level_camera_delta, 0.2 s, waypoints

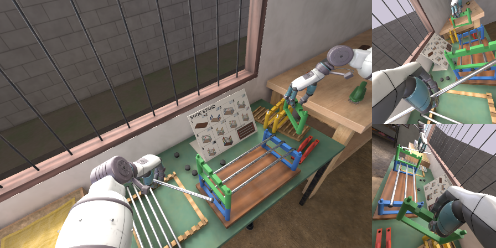R 463 629 764, -4 100 0, -100 -4 3, 12, tips 21 42 153, 33 74 154, 9 74 154. L -202 654 408, 1 100 3, -37 3 -93, 8, tips 21 -43 152, 34 -71 155, 8 -72 154. Base. Camera 918, -9 67 74, 99 13 0

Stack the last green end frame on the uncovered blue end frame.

R483495477500484499488t501511497i499494498m499496498 L503456499500481500492t501492498i499505498m500504498 B500500500
